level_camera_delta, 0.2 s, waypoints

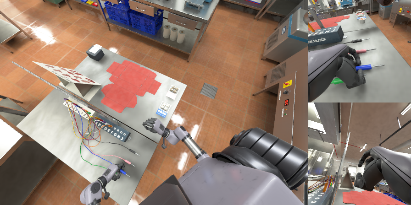R -70 686 107, -93 28 24, -16 -89 42, 8, tips 15 30 108, 22 63 109, 5 43 74, -11 40 66, -27 38 60. L -229 865 -191, 39 91 -17, -26 -6 -96, 7, tips 17 -31 107, 22 -63 109, 5 -44 74, -11 -40 66, -27 -38 59. Base. Head -34 69. Camera 861, 0 93 36, 100 0 0

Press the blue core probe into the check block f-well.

R500500500500500500501t500500500i500500500m500500500r500501500l500501499 L501503499500500500502t497502503i500500500m500500500r500500500l500500500 B500500500
